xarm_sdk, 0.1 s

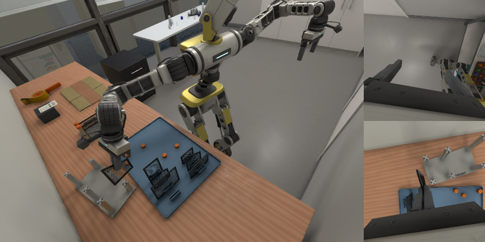R 245 -639 1046, 10 -33 -94, -96 -28 0, 2. L 300 431 1069, 0 0 -100, 0 -100 0, 110. Base. Camera 676 -583 1551, -63 34 -70, 58 80 -13
right.set_servo_cartesian([244.7, -638.6, 1045.9, -179.9, -20.0, -73.9])
right.set_gripper_position(17)
left.set_servo_cartesian([300.1, 430.8, 1069.1, -180.0, 0.0, 0.1])
left.set_gripper_position(850)
base.move(0.0, 0.0, 0.0)

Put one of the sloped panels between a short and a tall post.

right.set_servo_cartesian([208.9, -675.5, 1044.9, -180.2, -20.1, -71.3])
right.set_gripper_position(0)
left.set_servo_cartesian([300.2, 430.8, 1069.1, -180.0, -0.1, 0.1])
